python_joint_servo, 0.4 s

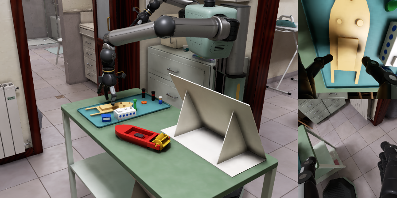R joints 84 126 -56 142 -63 11 -139, 372 -468 302, 68 4 -73, -15 -97 -20, 126, tips 0 -75 145, 23 74 147, 0 74 147, -23 74 147. L joints 98 13 -116 61 -71 18 61, 651 128 58, 0 -1 -100, -19 98 -1, 59, tips 0 39 145, 23 -100 132, 0 -37 146, -23 -103 129. Torso joints 712. Base. Camera 900 1587 654, -28 -88 -37, -95 30 1
right.servo_j([1.471, 2.191, -0.983, 2.478, -1.100, 0.192, -2.424])
right.gripper.move(0.126)
right.move_thumb(0.000, -0.075, 0.145)
right.move_index(0.023, 0.074, 0.147)
right.move_middle(0.000, 0.074, 0.147)
right.move_ring(-0.023, 0.074, 0.147)
left.servo_j([1.705, 0.222, -2.022, 1.070, -1.246, 0.320, 1.068])
left.gripper.move(0.059)
left.move_thumb(0.000, 0.039, 0.145)
left.move_index(0.023, -0.100, 0.132)
left.move_middle(0.000, -0.037, 0.146)
left.move_ring(-0.023, -0.103, 0.129)
torso.move(0.712)
base.move(0.000, 0.000, 0.000)

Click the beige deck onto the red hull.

left.servo_j([1.686, 0.226, -2.021, 1.074, -1.228, 0.301, 1.072])
left.gripper.move(0.060)
left.move_thumb(0.000, 0.040, 0.145)
left.move_index(0.023, -0.103, 0.129)
left.move_middle(0.000, -0.037, 0.147)
left.move_ring(-0.023, -0.102, 0.130)
